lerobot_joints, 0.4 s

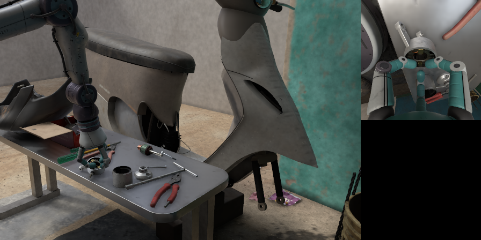R joints 6 63 111 -5 28, 432 -39 480, 18 -2 -98, 81 -56 16, 19, tips 0 -16 111, 14 8 111, -14 8 111. Torso joints 369. Camera -156 -843 932, 73 61 -30, 65 -76 1
{"j1.pos": 6.0, "j2.pos": 63.1, "j3.pos": 111.2, "j4.pos": -4.6, "j5.pos": 28.3, "grip.pos": 16, "thumb_x.pos": 0.0, "thumb_y.pos": -15.9, "thumb_z.pos": 110.7, "index_x.pos": 13.7, "index_y.pos": 7.9, "index_z.pos": 111.3, "middle_x.pos": -14.1, "middle_y.pos": 8.2, "middle_z.pos": 111.4, "t1.pos": 368.9}

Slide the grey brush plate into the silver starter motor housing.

{"j1.pos": 6.0, "j2.pos": 62.1, "j3.pos": 111.9, "j4.pos": -4.3, "j5.pos": 27.8, "grip.pos": 16, "thumb_x.pos": 0.0, "thumb_y.pos": -15.9, "thumb_z.pos": 111.7, "index_x.pos": 13.9, "index_y.pos": 8.1, "index_z.pos": 111.3, "middle_x.pos": -14.4, "middle_y.pos": 8.2, "middle_z.pos": 111.3, "t1.pos": 368.9}
